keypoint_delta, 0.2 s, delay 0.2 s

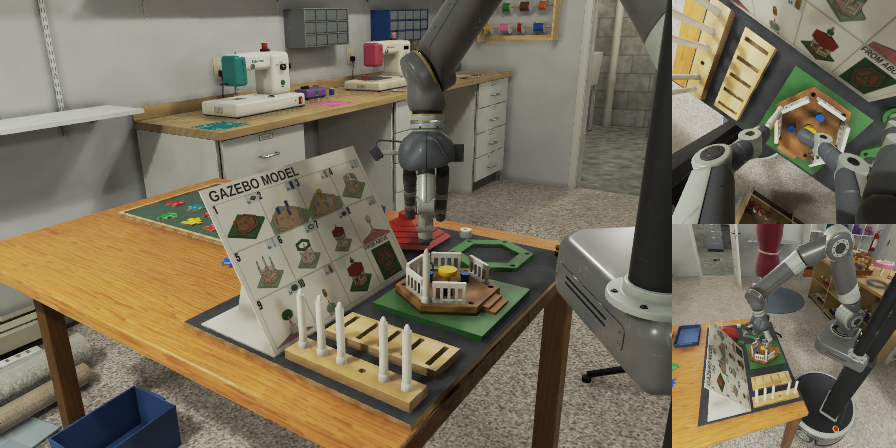R 149 356 982, -3 98 -18, 14 19 97, 36, tips 0 -31 178, 30 125 157, 0 28 178, -30 119 162. Base. Camera 527, -1 33 94, 100 4 0

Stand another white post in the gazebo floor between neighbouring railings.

R456488437505508526502498505t500506498i500500500m500494500r500503497 B500500500
